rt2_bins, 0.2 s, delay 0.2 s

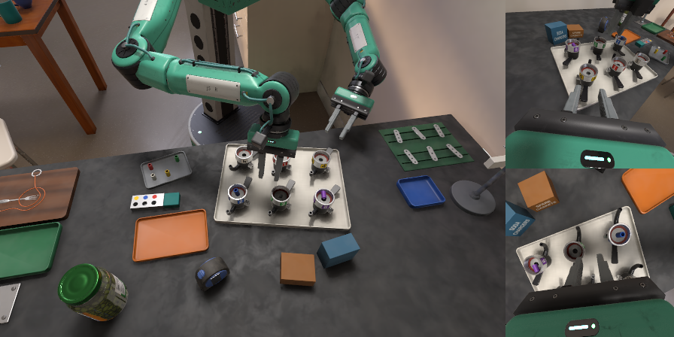R 661 -523 106, 14 -24 -96, -88 -47 -1, 28. L 698 -265 87, 9 -86 -50, -99 -11 1, 34. Camera 902 -853 655, -41 46 -79, 74 67 0

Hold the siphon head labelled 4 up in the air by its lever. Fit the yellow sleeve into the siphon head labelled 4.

0 94 110 128 132 131 128 190 129 126 124 128 128 128 175
